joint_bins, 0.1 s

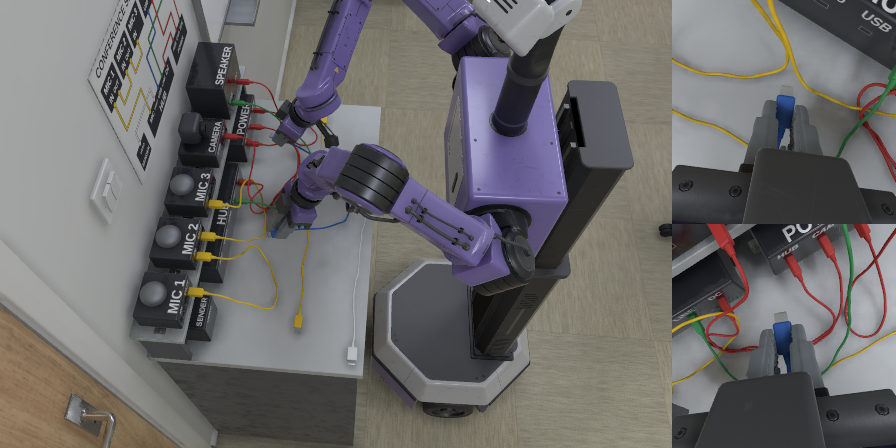R joints 125 36 54 121 53 84 -99, 503 -151 156, 46 -19 -87, -37 -93 0, 16. L joints 133 -3 37 111 78 51 -72, 490 54 78, 46 16 -87, 31 -95 -1, 16. Torso joints 723. Base. Camera 308 730 1271, 4 -50 -86, -100 -6 -1

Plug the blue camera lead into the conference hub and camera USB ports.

124 124 131 118 133 119 114 0 123 129 127 121 126 120 115 0 128 128 128 128
